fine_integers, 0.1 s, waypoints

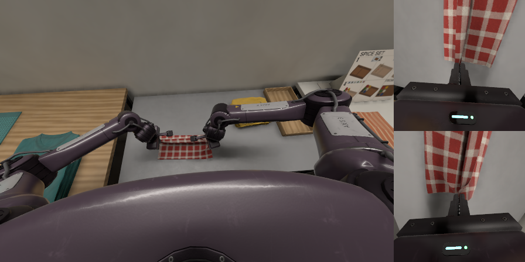R 403 -102 833, 24 0 -97, 95 19 23, 2. L 428 176 827, 24 0 -97, -97 6 -23, 2. Base. Head -6 62. Camera 120 -6 1494, 47 -5 -88, -10 -100 0
40262,-10186,83320,18717,22758,2192,180,42831,17610,82672,-20292,21501,-2367,167,0,0,0,-978,10796

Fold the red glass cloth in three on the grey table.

36872,-10114,80581,16125,23851,2422,0,39717,17814,80066,-19866,21217,-2934,0,-14,51,1,-904,10790
